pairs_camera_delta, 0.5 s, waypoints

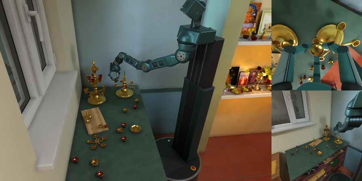R -189 -105 1822, -3 86 51, 100 4 -2, 35, tips 0 -25 152, 22 13 152, -23 13 152. Base. Camera 1019, 3 -86 -51

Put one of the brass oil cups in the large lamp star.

position x=-2 y=+11 z=+9 rotation rx=+0.2 ry=-0.1 rz=+0.4 grip=-14 thumb thumb_x=+0 thumb_y=+8 thumb_z=-3 index index_x=-11 index_y=-6 index_z=-5 middle middle_x=+10 middle_y=-5 middle_z=-4 | base forward=+0 left=+0 turn_left=+0.0
